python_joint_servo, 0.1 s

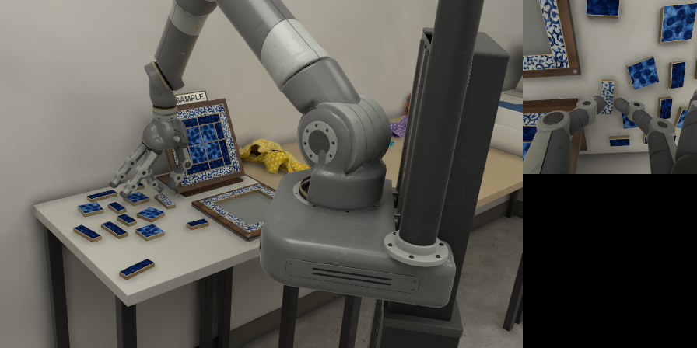R joints 35 48 -12 91 0 50 -109, 497 -409 864, -1 1 -100, 72 70 0, 13, tips 0 -19 176, 30 122 159, 0 17 178, -30 125 157. Torso joints 793. Base. Camera 53 917 1482, 14 -91 -39, -98 -17 6
arm.servo_j([0.604, 0.841, -0.204, 1.591, -0.007, 0.865, -1.904])
arm.gripper.move(0.013)
arm.move_thumb(0.000, -0.019, 0.176)
arm.move_index(0.030, 0.122, 0.159)
arm.move_middle(0.000, 0.017, 0.178)
arm.move_ring(-0.030, 0.125, 0.157)
torso.move(0.793)
base.move(0.000, 0.000, 0.000)

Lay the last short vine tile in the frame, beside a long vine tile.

arm.servo_j([0.604, 0.845, -0.204, 1.584, -0.014, 0.865, -1.912])
arm.gripper.move(0.012)
arm.move_index(0.030, 0.126, 0.156)
arm.move_ring(-0.030, 0.124, 0.157)
